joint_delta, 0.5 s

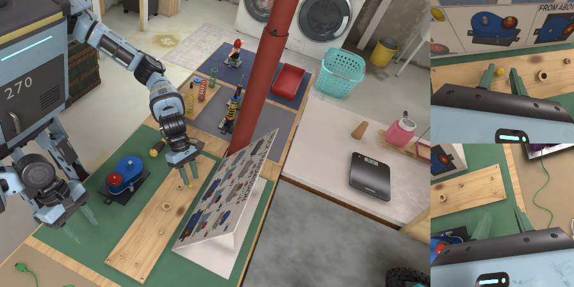R joints 91 59 -91 121 -130 72 71, 489 -270 121, 51 -2 -86, -4 -100 0, 50. L joints 73 17 -67 72 -136 64 32, 640 70 55, 50 -19 -84, -35 -94 1, 34. Torso joints 498. Base. Camera 841 -521 884, -17 68 -71, 91 39 16

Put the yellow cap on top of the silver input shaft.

R500500501494502506501500 L498500499497501494494500 B500500500
